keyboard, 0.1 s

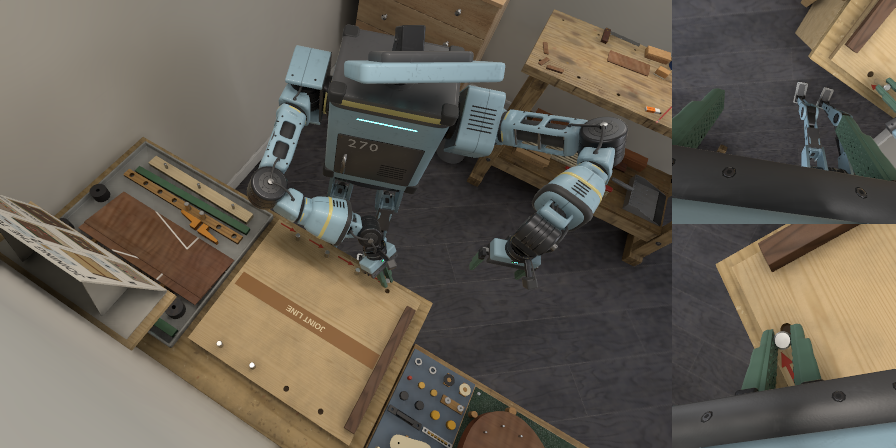R 262 1179 436, 39 83 -40, -72 0 -70, 15. L 502 946 390, 0 100 0, -98 0 18, 110. Base. Camera 1267, 8 88 47, 100 -9 0

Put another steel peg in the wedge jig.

R> d3 f4 s3 x15
